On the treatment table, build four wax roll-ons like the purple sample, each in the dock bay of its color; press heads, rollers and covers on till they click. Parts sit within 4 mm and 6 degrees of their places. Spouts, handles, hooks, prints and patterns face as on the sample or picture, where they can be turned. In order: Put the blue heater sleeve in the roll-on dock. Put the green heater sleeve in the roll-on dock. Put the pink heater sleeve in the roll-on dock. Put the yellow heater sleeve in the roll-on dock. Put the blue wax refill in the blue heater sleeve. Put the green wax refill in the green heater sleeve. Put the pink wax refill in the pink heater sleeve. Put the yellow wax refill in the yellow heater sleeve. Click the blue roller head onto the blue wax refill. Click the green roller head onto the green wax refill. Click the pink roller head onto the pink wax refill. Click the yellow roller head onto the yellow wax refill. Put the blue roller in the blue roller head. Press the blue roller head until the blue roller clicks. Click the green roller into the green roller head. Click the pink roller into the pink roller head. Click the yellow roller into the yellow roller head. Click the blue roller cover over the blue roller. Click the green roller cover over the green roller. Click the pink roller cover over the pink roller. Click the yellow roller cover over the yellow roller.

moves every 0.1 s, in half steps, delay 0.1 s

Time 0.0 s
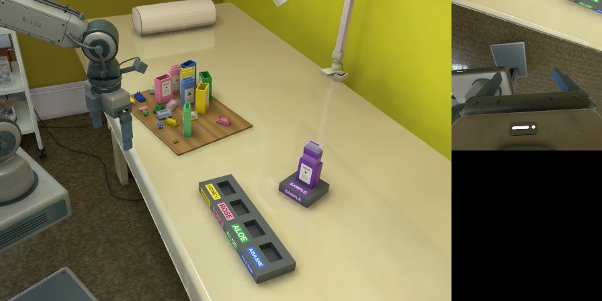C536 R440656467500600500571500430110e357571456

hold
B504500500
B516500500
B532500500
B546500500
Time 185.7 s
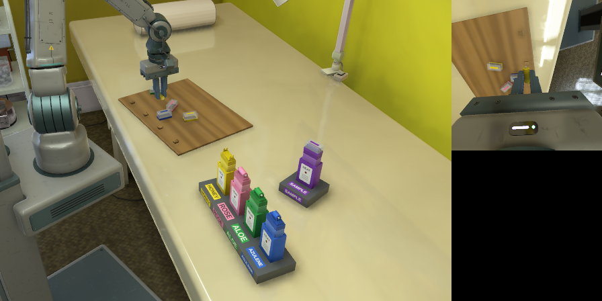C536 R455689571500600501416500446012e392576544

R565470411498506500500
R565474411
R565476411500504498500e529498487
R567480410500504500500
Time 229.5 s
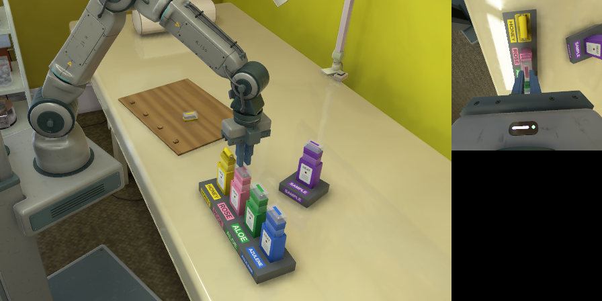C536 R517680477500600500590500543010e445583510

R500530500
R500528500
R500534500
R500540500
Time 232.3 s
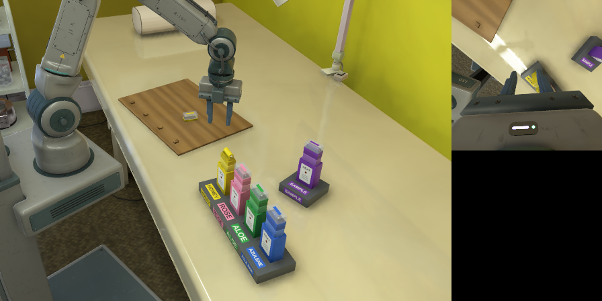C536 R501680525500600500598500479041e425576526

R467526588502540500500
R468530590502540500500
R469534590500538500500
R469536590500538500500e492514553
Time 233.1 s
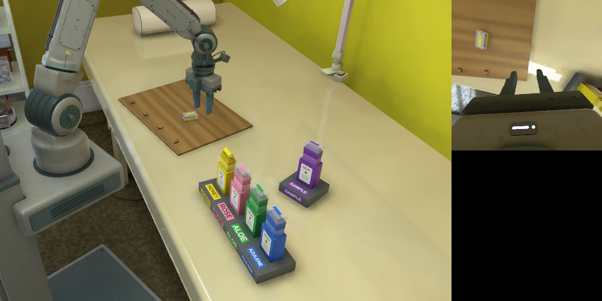C536 R488693562500600500572500430041e421580544

R470546592500538500500
R469546590502538500500
R467548588502534500500
R469548586502528500500
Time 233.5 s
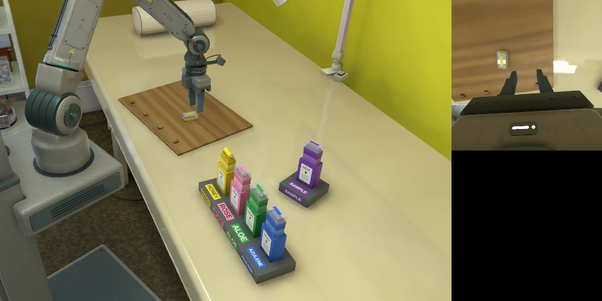C536 R482703580500600499550499413041e419586557

R477546567500520500500
R484540542500512500500
R494524519502506500500
R499508506
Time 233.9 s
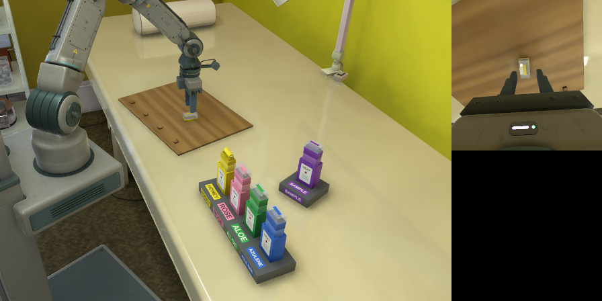C536 R477712594500600499536499407041e418594567

hold
hold
R500516498
R500532496
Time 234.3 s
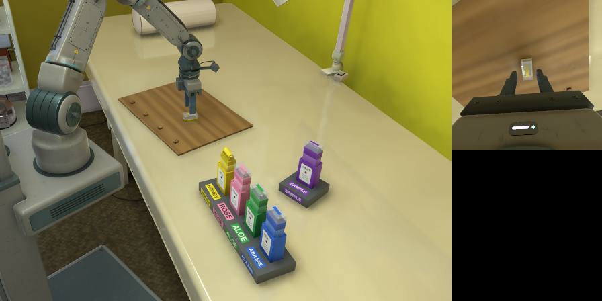C536 R476713595500600500535500406041e418594568

R502540498
R502534500e510520517
R500524500
R500514500
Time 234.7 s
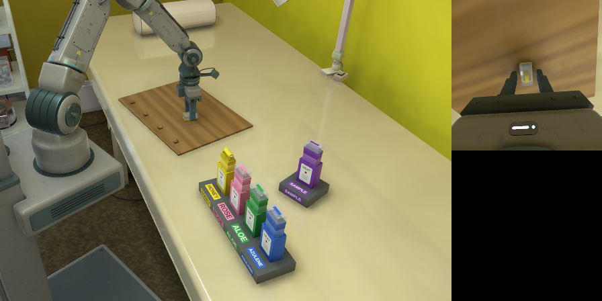C536 R477720595500600500535500406041e420598570

hold
hold
R500500500500500502478
hold
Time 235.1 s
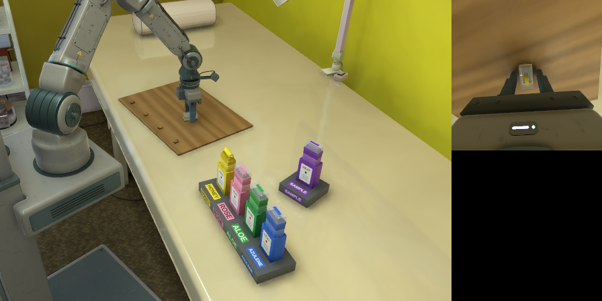C536 R477722595500600500535500406041e421599571

R500500500500500500500
hold
hold
R500500498500500500494
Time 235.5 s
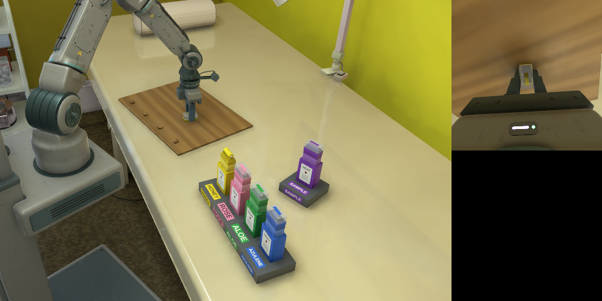C536 R476722595500600500535500406024e421599571

hold
hold
hold
R502478498
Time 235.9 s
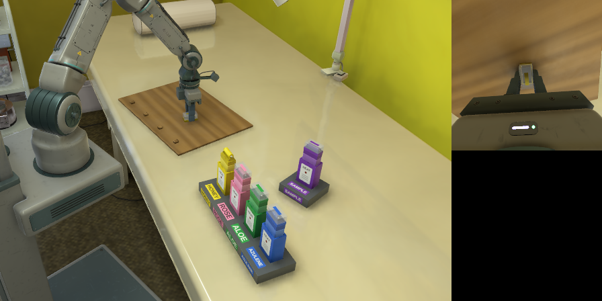C536 R476722595500600500535500406024e421599571

R503454494500502500500
R509432471500510500500
R516424446500518500500
R524426427500526500500
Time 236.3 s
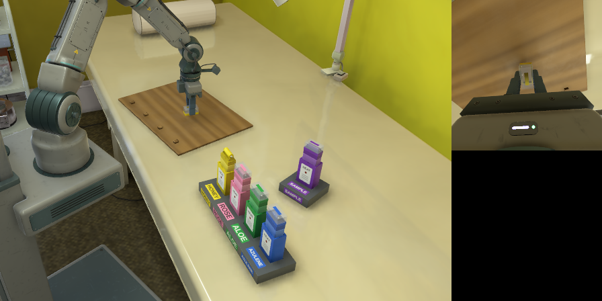C536 R478712591500600500531500405024e419594567

R528436421500532500500
R527442417498536502500
R527442417498538500500e492474463
R527444417500538500500e490476465
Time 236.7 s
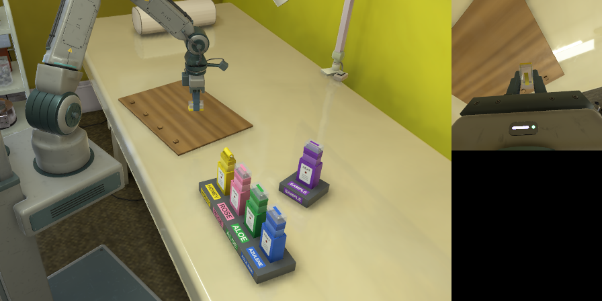C536 R483698574500600500508500400024e417586557

R527446419500538500500
R527448417500538500500
R529452416498538500500
R527458417498538500500
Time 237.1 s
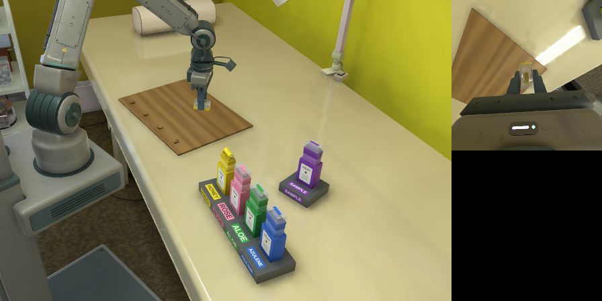C536 R489687557500600500481500402024e415581549

R527462419500538500500
R527466417500538500500
R527470417500538500500
R529476418500538500500
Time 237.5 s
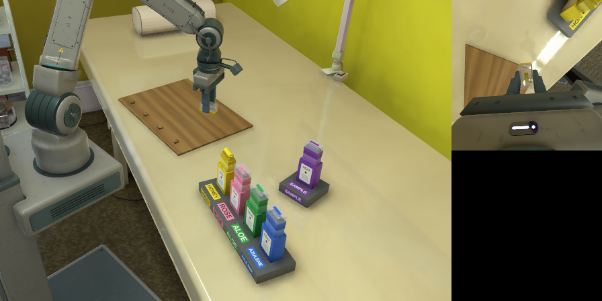C536 R494680540500600500455500411024e417578543

R527480419500538500500
R527484417498538500500
R527486417498538500500e532512503
R529488418500538500500e537516504
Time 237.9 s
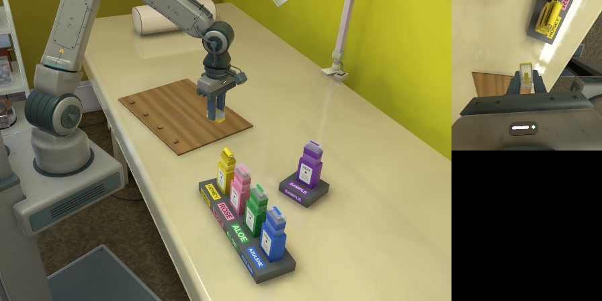C536 R499676525500600500435500424024e421579540

R527490419500538500500
R529492414500538500500
R527494417500534500500
R522504429500526500500
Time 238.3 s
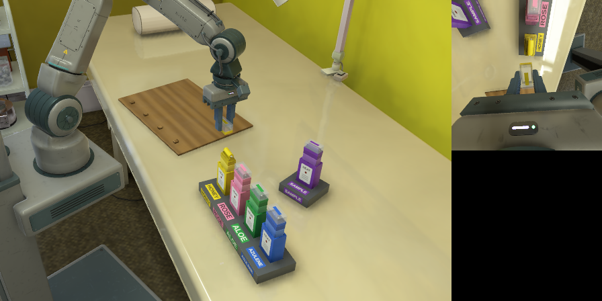C536 R506674506500600500415500448024e430582540

R517512450498518498500
R509512475
R503504492
hold
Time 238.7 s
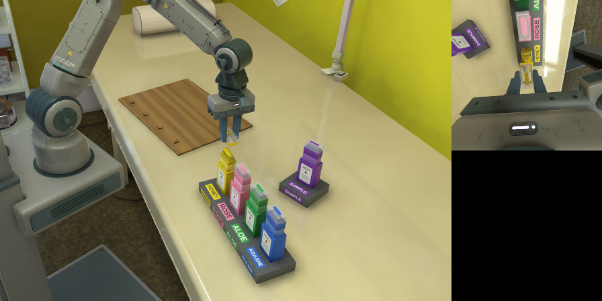C536 R509675497500600499409500457024e437585538

hold
R500518500
R500534500
R500542500
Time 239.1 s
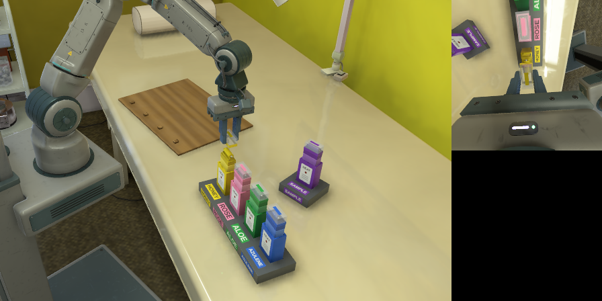C536 R508678497500600499410500457024e437585538

R500538500
R500530502
R500524500
R500518500
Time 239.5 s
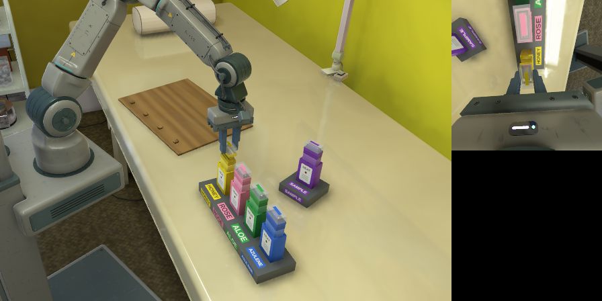C536 R509685497500600499410500457024e441587539

R500516500
hold
R500504500
R500500500502500500500
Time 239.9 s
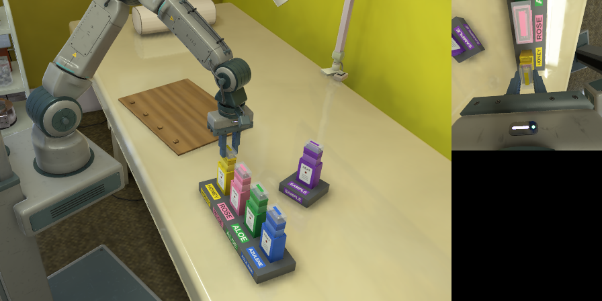C536 R508687497500600499410500457024e442588539

hold
hold
R500500500500500500510
hold
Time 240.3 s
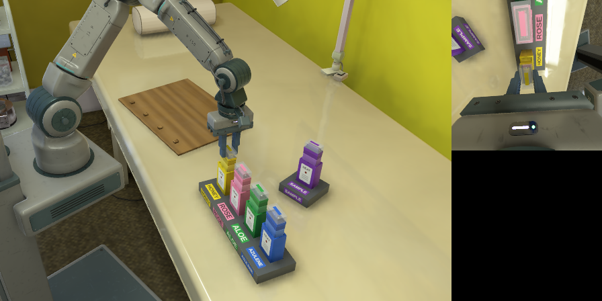C536 R508688497500600500410500457026e442588539

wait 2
R500496500
R500474500
R500456500
R498460500e486490503
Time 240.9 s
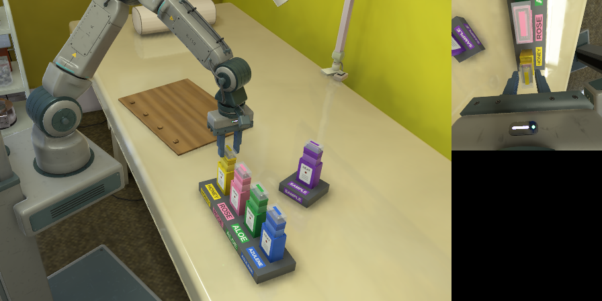C536 R508687497500600500410500457034e441588538

R498480500e494498505
R502494500
hold
hold
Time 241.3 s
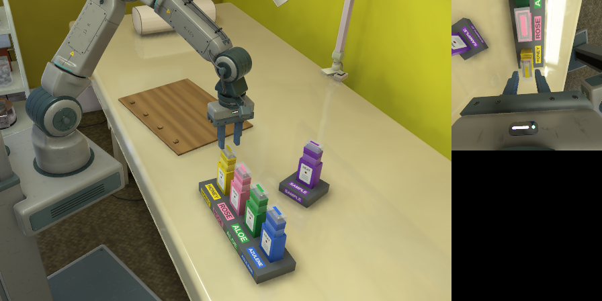C536 R509680497500600500410500457034e439586539

R500500500500500500476
hold
hold
hold
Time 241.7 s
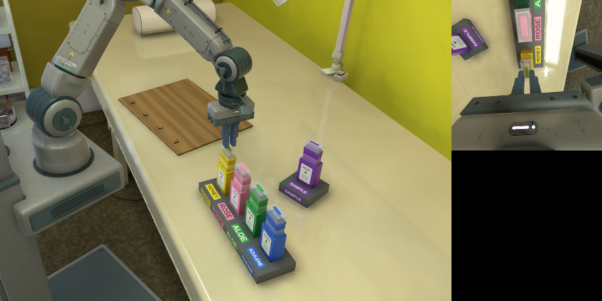C536 R509680497500600500410500457010e439586539

R500502500
R500512500
R500522500
R500528500
R498526500
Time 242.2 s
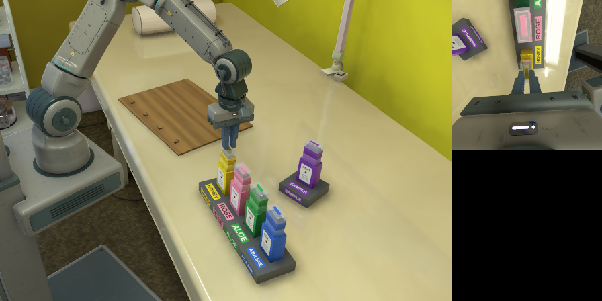C536 R509682497500600500410500457010e440587539

R498532502
R500538502
hold
R500534502
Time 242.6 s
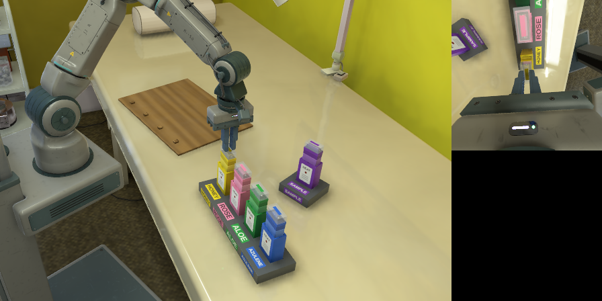C536 R508683496501600500410501457010e441587539

R500518502
R500500502
R500490502
R498482500
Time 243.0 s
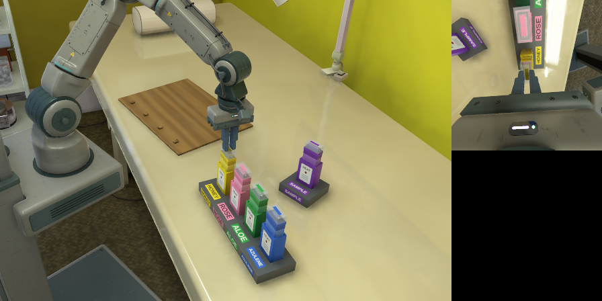C536 R509683497500600500410500457010e440587539

R498484498
R500492500
hold
hold
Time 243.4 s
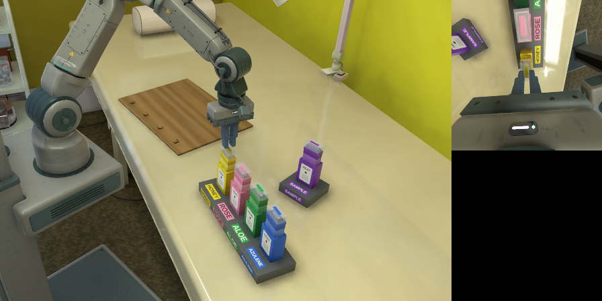C536 R508680497500600500410500457010e439586538

R500474500500500500540
R494448501500500500540
R472424501500500500540
R452416503500500500540e428460486
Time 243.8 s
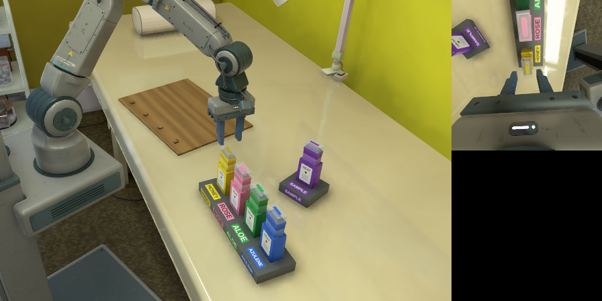C536 R508675497500600500410500457050e437584537

R446430504500500500540
R452454505500500502520
R472480501
R490494499
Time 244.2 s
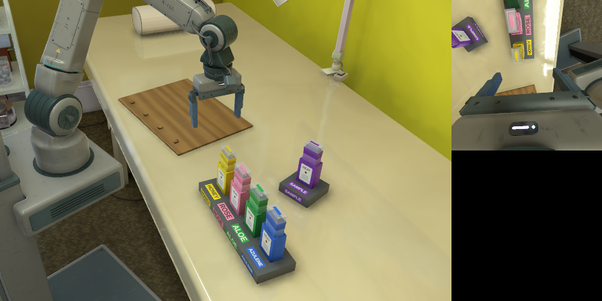C536 R499662498501600500410501457110e422577534

hold
hold
hold
hold
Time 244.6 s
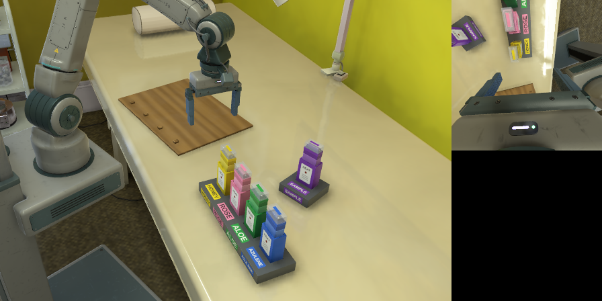C536 R497660498500600500410500457110e421576533

hold
hold
hold
hold
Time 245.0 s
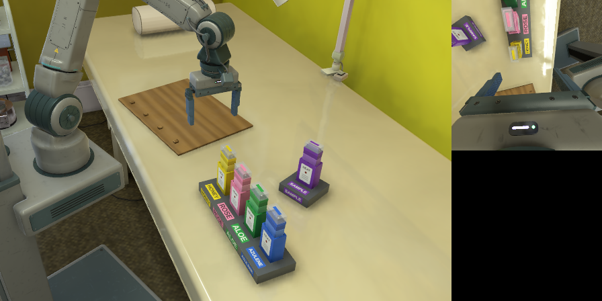C536 R497660498500600500410500457110e421576533

hold
hold
hold
hold
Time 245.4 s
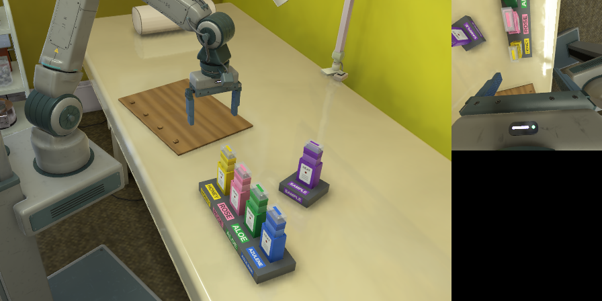C536 R497660498500600500410500457110e421576533

done
